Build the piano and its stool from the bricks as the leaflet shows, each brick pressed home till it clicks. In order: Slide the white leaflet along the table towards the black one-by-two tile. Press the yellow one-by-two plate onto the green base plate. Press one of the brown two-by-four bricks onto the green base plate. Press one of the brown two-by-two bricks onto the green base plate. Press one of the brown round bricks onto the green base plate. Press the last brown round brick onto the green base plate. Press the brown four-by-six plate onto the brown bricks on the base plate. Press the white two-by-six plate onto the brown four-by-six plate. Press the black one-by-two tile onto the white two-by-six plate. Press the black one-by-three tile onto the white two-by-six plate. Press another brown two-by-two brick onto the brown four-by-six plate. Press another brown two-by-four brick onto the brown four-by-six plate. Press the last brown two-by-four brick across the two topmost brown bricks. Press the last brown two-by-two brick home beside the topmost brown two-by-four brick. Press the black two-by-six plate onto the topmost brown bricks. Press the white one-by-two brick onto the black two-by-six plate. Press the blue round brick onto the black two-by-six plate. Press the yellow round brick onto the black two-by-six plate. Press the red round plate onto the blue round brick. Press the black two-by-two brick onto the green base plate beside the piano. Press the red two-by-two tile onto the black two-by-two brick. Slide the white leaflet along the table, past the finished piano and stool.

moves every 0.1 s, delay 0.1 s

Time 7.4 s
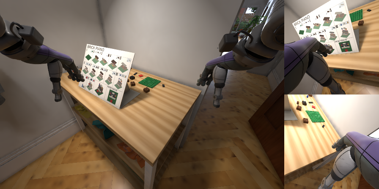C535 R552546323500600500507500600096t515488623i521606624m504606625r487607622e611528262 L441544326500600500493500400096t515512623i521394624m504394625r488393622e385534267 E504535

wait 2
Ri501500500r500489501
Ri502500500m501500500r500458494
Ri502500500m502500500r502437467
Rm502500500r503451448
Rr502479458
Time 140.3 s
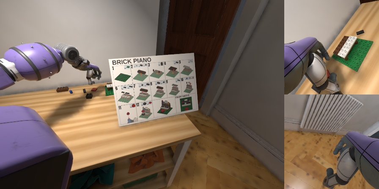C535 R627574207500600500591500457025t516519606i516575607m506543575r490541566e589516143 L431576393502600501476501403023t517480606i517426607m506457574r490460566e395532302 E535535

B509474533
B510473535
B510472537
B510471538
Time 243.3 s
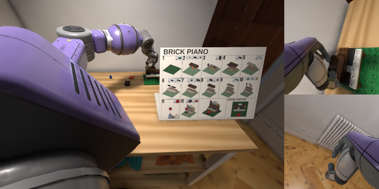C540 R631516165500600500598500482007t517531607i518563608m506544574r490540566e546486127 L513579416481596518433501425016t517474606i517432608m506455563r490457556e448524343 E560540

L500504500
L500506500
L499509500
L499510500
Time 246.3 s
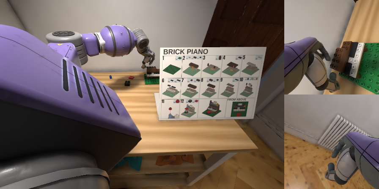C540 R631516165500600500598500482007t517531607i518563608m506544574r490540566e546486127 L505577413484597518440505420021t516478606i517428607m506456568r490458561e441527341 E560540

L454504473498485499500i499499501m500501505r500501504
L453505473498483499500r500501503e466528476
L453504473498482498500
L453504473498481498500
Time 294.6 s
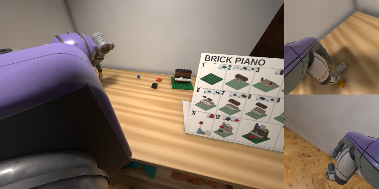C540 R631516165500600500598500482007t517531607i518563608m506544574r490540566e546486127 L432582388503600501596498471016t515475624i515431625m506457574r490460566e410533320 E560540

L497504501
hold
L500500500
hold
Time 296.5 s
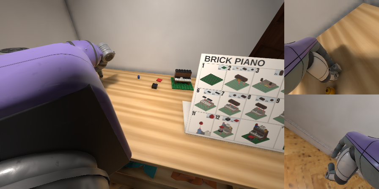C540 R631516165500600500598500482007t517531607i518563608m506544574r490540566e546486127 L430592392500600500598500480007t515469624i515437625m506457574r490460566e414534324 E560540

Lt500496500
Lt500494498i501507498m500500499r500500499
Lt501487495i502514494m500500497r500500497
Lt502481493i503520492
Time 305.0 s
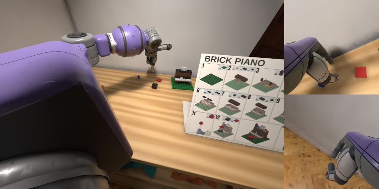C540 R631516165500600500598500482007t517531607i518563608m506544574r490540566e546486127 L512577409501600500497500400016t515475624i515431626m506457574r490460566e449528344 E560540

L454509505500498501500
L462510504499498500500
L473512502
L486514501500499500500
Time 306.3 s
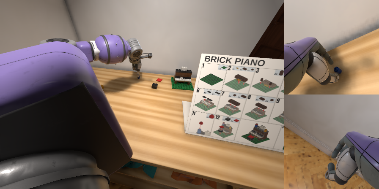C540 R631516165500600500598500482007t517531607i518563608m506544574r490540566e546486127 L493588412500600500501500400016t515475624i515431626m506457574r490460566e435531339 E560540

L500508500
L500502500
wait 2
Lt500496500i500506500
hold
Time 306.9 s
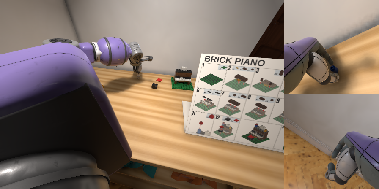C540 R631516165500600500598500482007t517531607i518563608m506544574r490540566e546486127 L494592412500600500501500400016t515475624i515431626m506457574r490460566e436532339 E560540

Lt500496500i500506500
Lt500496500i501506500
Li501506500
Lt500497500i501507500
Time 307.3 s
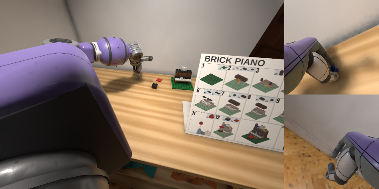C540 R631516165500600500598500482007t517531607i518563608m506544574r490540566e546486127 L494592412500600500501500400008t515471624i515437626m506457574r490460566e436532339 E560540

Lt500501500i500502499
Lt501494498i501507497
Lt501488496i502512495m500500497r500500497
Lt501483495i502514495
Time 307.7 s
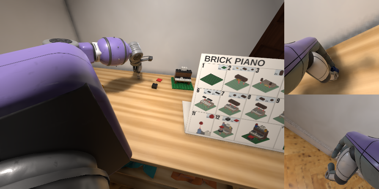C540 R631516165500600500598500482007t517531607i518563608m506544574r490540566e546486127 L494592412500600500501500400005t515470624i516442625m506457574r490460566e436532339 E560540

L503494499i502514495m500500497r500500497
L509483498499501501500m500500497r500500497
L520475496t502486496m500500497
L532474494500502500500m500500497r500500497
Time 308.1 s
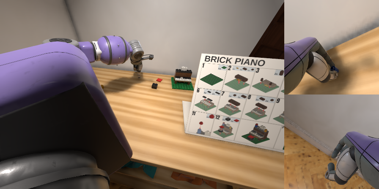C540 R631516165500600500598500482007t517531607i518563608m506544574r490540566e546486127 L495588411499600500501500400003t515468624i516442625m507457570r490460562e437531340 E560540

L541475493500503500500
L547476493500504500500m500500497r500499497
L548478493500504500500
L549478492500505499500
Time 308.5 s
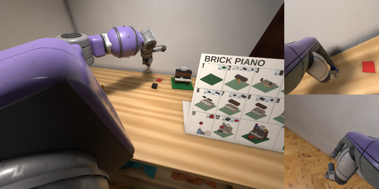C540 R631516165500600500598500482007t517531607i518563608m506544574r490540566e546486127 L512578409499600499496499400003t515468624i516443625m507456567r490459559e447528343 E560540

L549478492500505499500m500500497r500499498
L548479493501505500500
L547481493501504500500
Re500500500 L546483493500503499500m500499499r500499500e541493499
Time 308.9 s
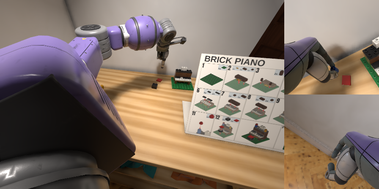C540 R631516165501600500598500482007t517531607i518563608m506544574r490540566e546486127 L533568405500600500489500401003t515468624i516443625m507456564r490458556e463523346 E560540

L542490493500503499500
L535503494
L522513497
L511517499
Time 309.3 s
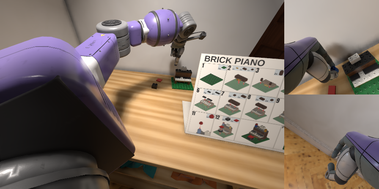C540 R631516165500600500598500482007t517531607i518563608m506544574r490540566e546486127 L551564402500600500485500401004t515468624i516443625m507455563r490457556e479520345 E560540

L502515500
L499507500
L499503500
hold
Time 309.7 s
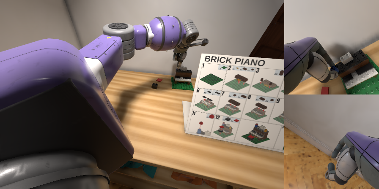C540 R631516165500600500598500482007t517531607i518563608m506544574r490540566e546486127 L554570402500600500485500401004t515468624i516443625m507455563r490457556e482522344 E560540

hold
hold
L502501500
L503502500
L502503500
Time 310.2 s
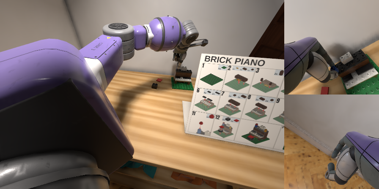C540 R631516165500600500598500482007t517531607i518563608m506544574r490540566e546486127 L554570402500600500485500401004t515468624i516443625m507455563r490457556e482522344 E560540

L500502501
hold
hold
hold
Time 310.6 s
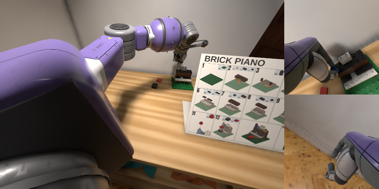C540 R631516165500600500598500482007t517531607i518563608m506544574r490540566e546486127 L555571402500600500485500401004t515468624i516443625m507455563r490457556e482523344 E560540

L500501500
L500501501
L500502501
L499503501
L499503501
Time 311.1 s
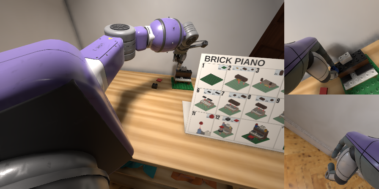C540 R631516165500600500598500482007t517531607i518563608m506544574r490540566e546486127 L555572402500600500485500401004t515468624i516443625m507455563r490457556e483523344 E560540

L499504501
L500506501
L499508501
L499509500
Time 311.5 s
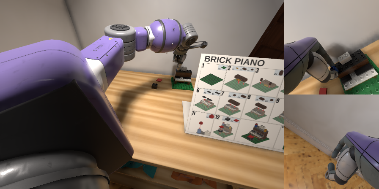C540 R631516165500600500598500482007t517531607i518563608m506544574r490540566e546486127 L555573403501600500485500401004t515468624i516443625m507455563r490457556e483523345 E560540

L500508500
L500510500
L500511500
L500512500
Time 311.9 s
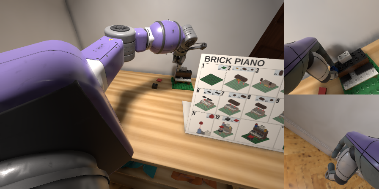C540 R631516165501600500598500482007t517531607i518563608m506544574r490540566e546486127 L555574403501600501485501401004t515468624i516443625m507455563r490457556e483524345 E560540

hold
L501501501500500500500
L500501501499500501500
hold
L500502499
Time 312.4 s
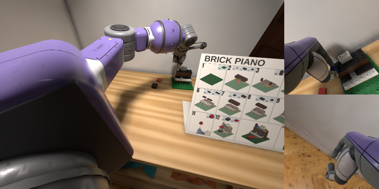C540 R631516165500600500598500482007t517531607i518563608m506544574r490540566e546486127 L555573403501600500485500401004t515468624i516443625m507455563r490457556e482523344 E560540

Li503515494
hold
Lt501489497i502511496
L500501500t500496499i500504499
L501500500t500501500i499499500
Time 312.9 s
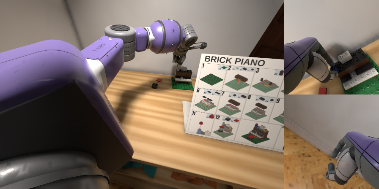C540 R631516165500600500598500482007t517531607i518563608m506544574r490540566e546486127 L555573403501600500485500401004t515468624i517443625m507455563r490457556e483523344 E560540

L500499500t500501500i499499500
L500498500t500502500i499498500
L500496500t500502500i500498500
L500494500t500505500i499493500m500500502r500501501
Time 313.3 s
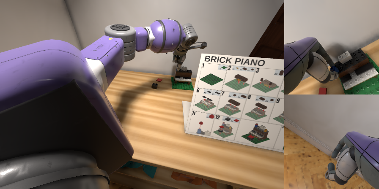C540 R631516165500600500598500482007t517531607i518563608m506544574r490540566e546486127 L555573403501600500485500401007t515470624i516441626m507455563r490457556e483523344 E560540

L500492500t500505500i499491500r500501505
L499492500t500503500m500501507r500501505
L496494498m500501504r500501506
L489497496499501501500i500499500m500502505r500501505
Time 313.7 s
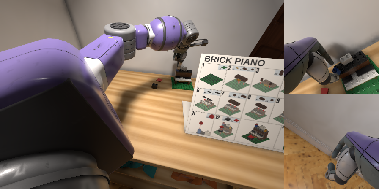C540 R631516165500600500598500482007t517531607i518563608m506544574r490540566e546486127 L555570403501600500485500401016t515475624i515432625m507456566r490458560e483522344 E560540

L471499494m500501504r500501504
L454501492500502500500
L446503492500503500500
L444506491499503500500m499499502
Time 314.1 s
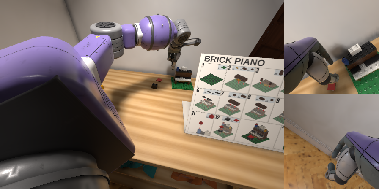C540 R631516165500600500598500482007t517531607i518563608m506544574r490540566e546486127 L543569400500600500484500401016t515475624i515431626m507458572r490460565e469522346 E560540

L445507491499503500500
L445506492500503500500
L445506492500504501500m500499501
L444507491499504501500
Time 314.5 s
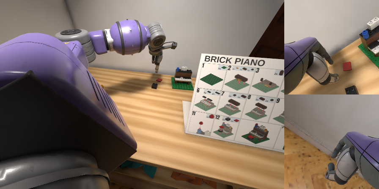C540 R631516165500600500598500482007t517531607i518563608m506544574r490540566e546486127 L519572397500600500479500402016t515475624i515431626m506457573r490460565e444527342 E560540

L446506492499504500500e454517477
L446506492499504500500e457513474
L445506492500503500500e460514470
L445506492500503500500e462515467
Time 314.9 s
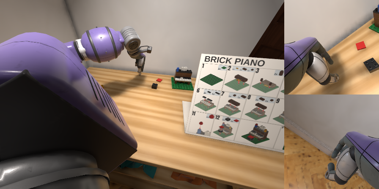C540 R631516165500600500598500482007t517531607i518563608m506544574r490540566e546486127 L498574394500600500474500404017t515475624i515431626m506456574r490460565e423534332 E560540

L446506492500504500500
L445507491499504501500
L446506492499503500500
L445506492500503500500
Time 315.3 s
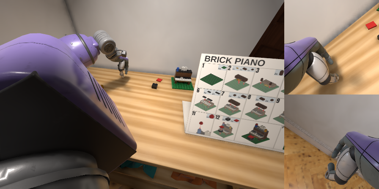C540 R631516165500600500598500482007t517531607i518563608m506544574r490540566e546486127 L471577389500600500468500405017t515475624i515431626m506456574r490460565e408541317 E560540

L447506492500503500500e481506467
L450506492500503500500
L456506493
L464507495
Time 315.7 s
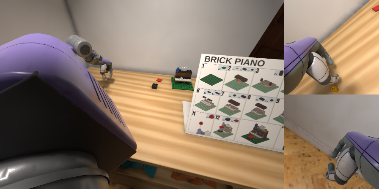C540 R631516165501600500598500482007t517531607i518563608m506544574r490540566e546486127 L448580386500600500463500407017t515475624i515431626m506456574r490460565e399545301 E560540

L476510497499501501500
L487512498
L495508500500500500500
L498504500
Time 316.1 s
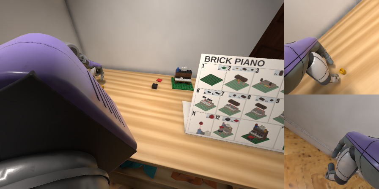C540 R631516165500600500598500482007t517531607i518563608m506544574r490540566e546486127 L436584384500600500462500407017t515475624i515431626m506456574r490460565e397547295 E560540

hold
hold
hold
L506508499
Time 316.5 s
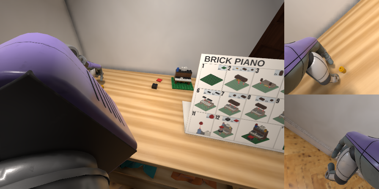C540 R631516165500600500598500482007t517531607i518563608m506544574r490540566e546486127 L436585384500600500462500407017t515475624i515431626m506456574r490460565e397548295 E560540

L511516498
L508517498
L503514499
L501508500
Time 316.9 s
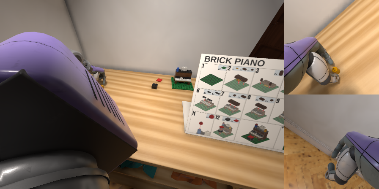C540 R631516165500600500598500482007t517531607i518563608m506544574r490540566e546486127 L439591383500600500462500407017t515475624i515431626m506456574r490460565e397549295 E560540

L500503500
hold
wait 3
Lt500495500i500506500
hold
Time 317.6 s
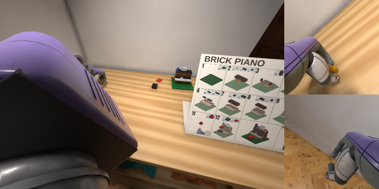C540 R631516165500600500598500482007t517531607i518563608m506544574r490540566e546486127 L439592383500600500462500407017t515475624i515431626m506456574r490460565e397550295 E560540

Lt500495500i500506500
Lt501496500i501506500
Lt500496500i501506500
Lt500496500i501506500
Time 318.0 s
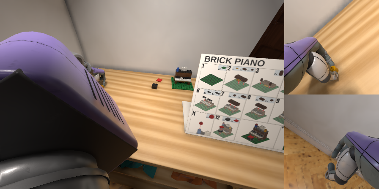C540 R631516165500600500598500482007t517531607i518563608m506544574r490540566e546486127 L439592383500600500462500407006t515469624i516439626m506456574r490460565e397550295 E560540

Lt500499500i500503499
Lt501494498i501508497m500500499r500500499
Lt501488496i502513495m500500497r500500497
Lt502484494i503515494
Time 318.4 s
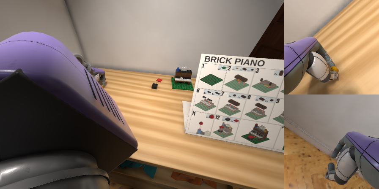C540 R631516165500600500598500482007t517531607i518563608m506544574r490540566e546486127 L439592383500600500462500407004t515469624i516442625m506456573r490460565e397550295 E560540

L504494499m500500497r500500497
L510482499500500501500t501484495m500500497r500500497
L523477501m500500497
L538480503500501501500m500500497r500500497
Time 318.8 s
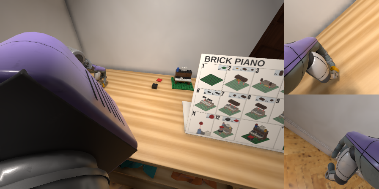C540 R631516165500600500598500482007t517531607i518563608m506544574r490540566e546486127 L442587383499600500463500407003t515467624i517442625m506456569r490460561e397549296 E560540

L548484505499502500500
L551488507t503485495i502515494m500500497r500499497e515488533
L553490507500502500500
L553490506501502500500m500500497
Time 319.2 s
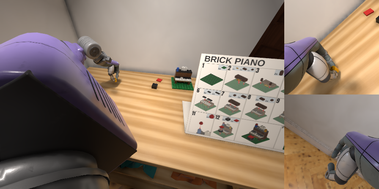C540 R631516165500600500598500482007t517531607i518563608m506544574r490540566e546486127 L463581385499600499461499408003t515467624i517442625m506456566r490459557e402544308 E560540

L554489506501502499500m500500497r500499499
L553490507500502499500
L553490507500502500500
L553489506500503500500
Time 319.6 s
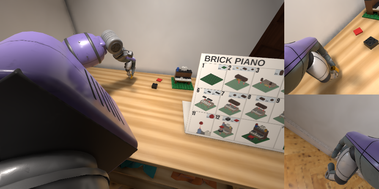C540 R631516165501600500598500482007t517531607i518563608m506544574r490540566e546486127 L487576388499600499458499409003t515467624i517442625m506456563r490458556e413540323 E560540

L552489506
L553489507501502499500
L552490506501502500500
L554490506500503500500
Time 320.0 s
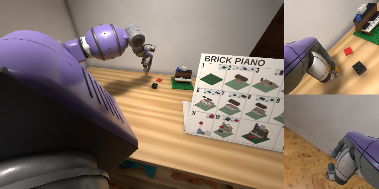C540 R631516165501600500598500482007t517531607i518563608m506544574r490540566e546486127 L509571391499600500455499411003t515467624i517442625m506456563r490458556e429533336 E560540

L554490506500503499500
L553490507501502499500e545485514
Re500502500 L552490507501502499500e548488511
L553489506e550488508
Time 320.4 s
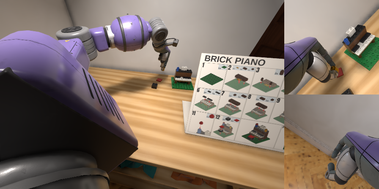C540 R631515165500600500598500482007t517531607i518563608m506544574r490540566e546486127 L533567394499600500451499413003t515467624i517442625m506456563r490458556e448524343 E560540

L552489506500502500500e552489504
L554490506501502500500
L551493506
L551494507501501499500
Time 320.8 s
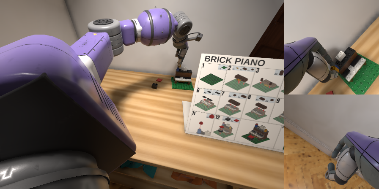C540 R631516165500600500598500482007t517531607i518563608m506544574r490540566e546486127 L556563396499600500449499414003t515467624i517442625m506456563r490458556e472520345 E560540

L543502506
L533511504501501500500
L519518503
L508519502t503485495m500499500r500499499
